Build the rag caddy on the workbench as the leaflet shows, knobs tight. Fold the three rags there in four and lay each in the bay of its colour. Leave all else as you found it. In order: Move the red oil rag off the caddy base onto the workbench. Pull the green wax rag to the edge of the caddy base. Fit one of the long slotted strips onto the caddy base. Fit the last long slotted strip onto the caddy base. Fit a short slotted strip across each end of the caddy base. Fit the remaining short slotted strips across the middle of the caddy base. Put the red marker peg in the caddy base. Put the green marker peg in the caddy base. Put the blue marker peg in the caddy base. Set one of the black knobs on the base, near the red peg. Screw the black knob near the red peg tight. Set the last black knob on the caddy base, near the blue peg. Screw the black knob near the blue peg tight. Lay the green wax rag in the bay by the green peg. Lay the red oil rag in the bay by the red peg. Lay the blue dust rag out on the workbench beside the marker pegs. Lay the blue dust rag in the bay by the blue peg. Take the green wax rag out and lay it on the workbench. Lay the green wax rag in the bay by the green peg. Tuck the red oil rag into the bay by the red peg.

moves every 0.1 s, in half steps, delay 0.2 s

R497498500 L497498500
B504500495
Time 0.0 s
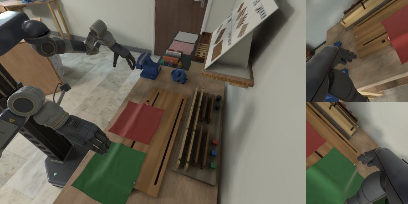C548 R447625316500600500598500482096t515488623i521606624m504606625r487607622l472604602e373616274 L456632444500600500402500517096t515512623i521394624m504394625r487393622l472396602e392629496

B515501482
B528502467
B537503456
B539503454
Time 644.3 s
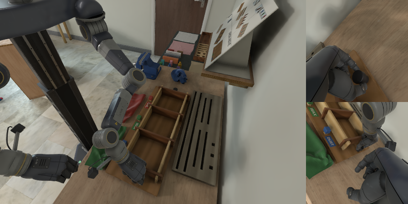C548 R426639294505600501598495517023t515521624i515573626m506543574r490541566l478539559e321586290 L484667296500600500414500551013t516473624i516434625m507455569r491459562l478460556e478612387

Lt496487497i503513497
Lt495486497i504514496
Lt494485497i505514496
Lt493484497i505515496
Lt493483497i504516496
Lt493482497i502516496
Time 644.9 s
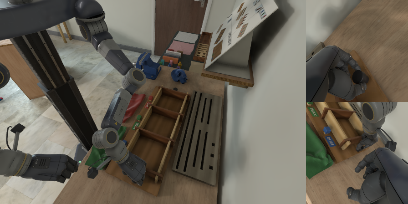C548 R426639294505600501598495517023t515521624i515573626m506543574r490541566l478539559e321586290 L484667296500600500414500550013t515473625i521434625m507455569r491459562l478460556e478612387

Lt495482497i500515496
Lt488496499i504501500
Lt487499498i505496500
Lt488500498i505494501
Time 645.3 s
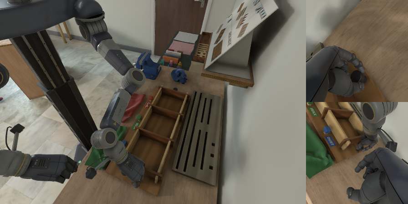C548 R425639294505600501598495517023t515521624i515573626m506543574r490541566l478539559e321586290 L482667295500600500414500551005t510469626i528443624m507455569r491459562l478460556e478612387

Lt498503499i501494500
Lt508507500i493492500
L496496502t515508500i485492500
Lt517506500i484494500
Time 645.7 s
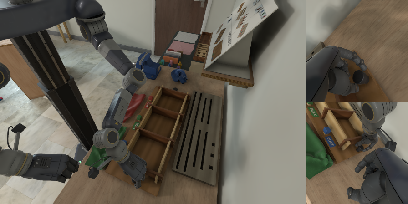C548 R426639295505600501598495518023t515521624i515573626m506543574r490541566l478539559e321586290 L484667296500600500414500550010t499471624i532436625m507455569r491459562l478460556e478612387

Lt511501499i490500500
Lt505493499i497508499
Lt501486498i501514498
Lt501485497i502515497
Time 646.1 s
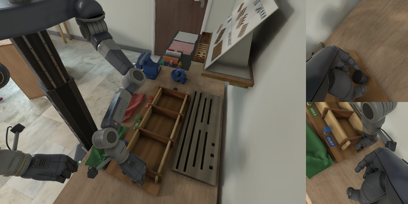C548 R426639294505600501598495517023t515521624i515573626m506543574r490541566l478539559e321586290 L484667296500600500414500551018t517476624i515430625m507455569r491459562l478460556e478612387

Lt497487497
Lt496487497i503513497
Lt495486497i504514496
Lt495485497i505514496
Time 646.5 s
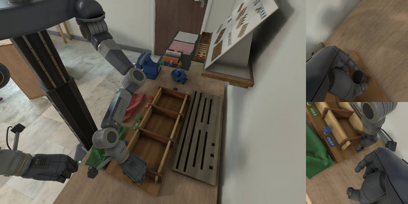C548 R426639294505600501598495517023t515521624i515573626m506543574r490541566l478539559e321586290 L484667296500600500414500551013t516473624i516434625m507455569r491459562l478460556e478612387

Lt494484497i505515496
Lt493483497i504516496
Lt493482497i502516496
Li500515496
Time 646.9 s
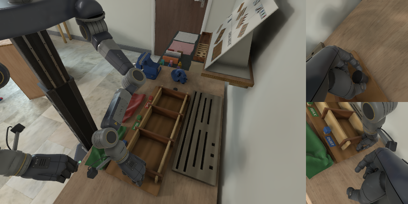C548 R426639294505600501598495517023t515521624i515573626m506543574r490541566l478539559e321586290 L483667296500600500414500551010t513472625i524436625m507455569r491459562l478460556e478612387

Lt496483496i499513496
Lt487498498i505498500
Lt485500498i506495500
Lt489501498i504493501
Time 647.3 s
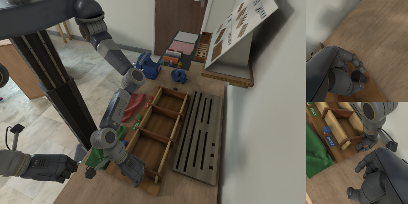C548 R426639294505600501598495517023t515521624i515573626m506543574r490541566l478539559e321586290 L482667295500600500414500551005t509470626i529443624m507455569r491459562l478460556e478612387

Lt502505499i496492500
L497496503t512508500i488491500
Lt517507500i484493500
Lt514503500i487498500
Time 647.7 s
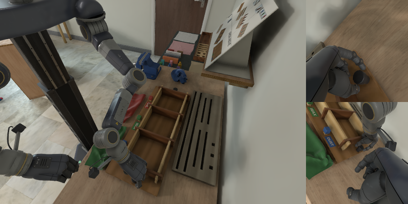C548 R426639294505600501598495517023t515521624i515573626m506543574r490541566l478539559e321586290 L484667296500600500414500551014t503474624i527432625m507455569r491459562l478460556e478612387

Lt508496499i494505499
Lt503488498i500512498
Lt501485497i502515497
Lt497487497
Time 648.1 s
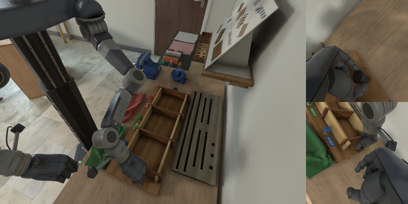C548 R426639294505600501598495517023t515521624i515573626m506543574r490541566l478539559e321586290 L484667296500600500414500551014t517473624i515433624m507455569r491459562l478460556e478612387

Li502513497
Lt496487497i504513497
Lt495486497i505514496
Lt494485497i506515496
L500500503t493484497i505515496
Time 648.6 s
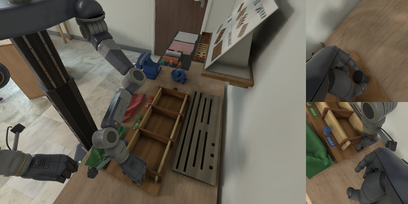C548 R426639294505600501598495517023t515521624i515573626m506543574r490541566l478539559e321586290 L484667296500600500414500551013t516473624i518434625m507455569r491459562l478460556e478612387

Lt492483497i503516496
Lt494482497i501515496
Lt495483497i499514496
Lt488497499i504499501
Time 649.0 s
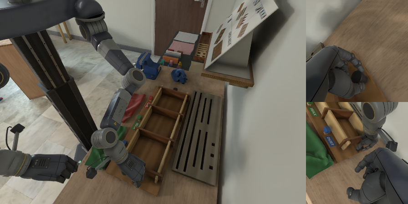C548 R426639294505600501598495517023t515521624i515573626m506543574r490541566l478539559e321586290 L482666295500600500414500551006t511470626i527441624m507455569r491459562l478460556e478611387

Lt487500498i506495501
Lt488500498i505493501
Lt499504499i499493500
Lt509508500i491492500
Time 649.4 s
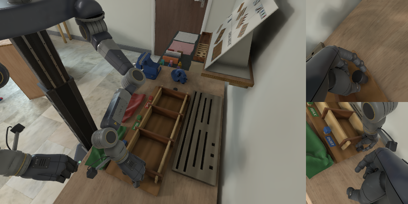C548 R426639295505600501598495517023t515521624i515573626m506543574r490541566l478539559e321586289 L484667296500600500414500550007t498469624i533439625m507455569r491459562l478460556e478612387

Lt516508500i484492500
Lt516506500i485495500
Lt510499499i491502499
Lt504491499i498510499
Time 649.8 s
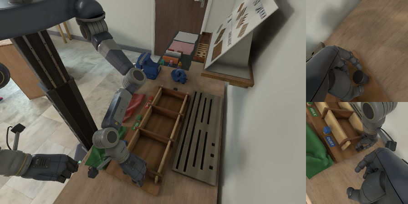C548 R426639294505600501598495517023t515521624i515573626m506543574r490541566l478539559e321586290 L484667296500600500414500551020t513477624i518429625m507455569r491459562l478460556e478612387

Lt501485497i501515497
Lt497487497i502514497
Lt497487497
Lt496487497i503513497
Lt496486497i505514496
Lt495485497i506514496
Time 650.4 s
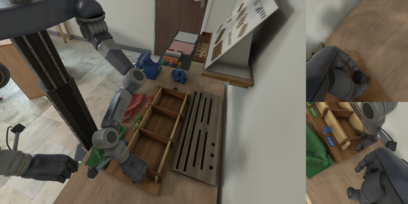C548 R426639294505600501598495517023t515521624i515573626m506543574r490541566l478539559e321586290 L484667296500600500414500551013t516473624i515434625m507455569r491459562l478460556e478612387

Lt494484497i506515496
Lt493483497i504516496
Lt493482497i502516496
Li499515496
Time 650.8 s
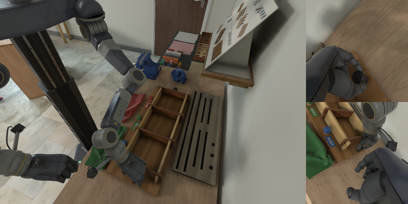C548 R426639294505600501598495517023t515521624i515573626m506543574r490541566l478539559e321586290 L483667296500600500414500551010t513471625i525437625m507455569r491459562l478460556e478611387

Lt488496498i503501500
Lt487498499i505496501
Lt487500499i506495501
Lt496502499i502494500
